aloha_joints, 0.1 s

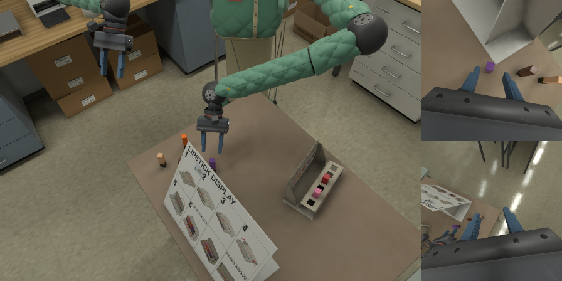R joints 106 69 -87 123 -112 84 64, 736 -384 1253, 63 -11 -77, -18 -98 0, 50. L joints 100 19 -115 107 52 -67 -80, 802 -73 954, 61 -2 -79, -3 -100 0, 50. Torso joints 695. Base. Camera 1461 96 1931, -58 -15 -80, -14 99 -8
[1.746, 0.338, -2.005, 1.865, 0.905, -1.177, -1.404, 0.46, 1.856, 1.211, -1.524, 2.149, -1.947, 1.463, 1.113, 0.46, 0.695, 0.000, 0.000, 0.000]

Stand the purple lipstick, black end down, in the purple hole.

[1.740, 0.331, -2.009, 1.856, 0.894, -1.179, -1.399, 0.46, 1.856, 1.212, -1.524, 2.151, -1.947, 1.463, 1.113, 0.46, 0.695, 0.000, 0.000, 0.000]
